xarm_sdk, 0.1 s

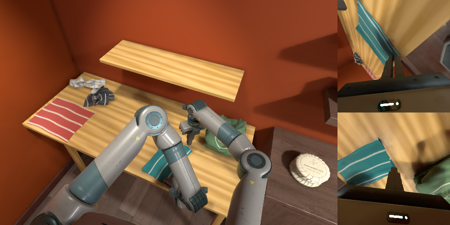R 696 29 56, -4 4 -100, 71 -70 -6, 0. L 458 55 26, 36 61 -71, -56 -46 -68, 7. Base. Camera 70 -114 983, 62 26 -74, 41 -91 2
right.set_servo_cartesian([696.4, 29.3, 56.4, -176.8, -0.1, 45.1])
right.set_gripper_position(0)
left.set_servo_cartesian([458.0, 54.7, 26.3, -136.1, 10.3, -40.8])
left.set_gripper_position(46)
base.move(0.0, 0.0, 0.0)

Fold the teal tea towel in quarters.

right.set_servo_cartesian([696.5, 29.1, 56.4, -176.9, 0.0, 45.1])
right.set_gripper_position(1)
left.set_servo_cartesian([458.0, 54.6, 28.5, -136.1, 10.3, -40.8])
left.set_gripper_position(91)
base.move(0.0, 0.1, 0.0)
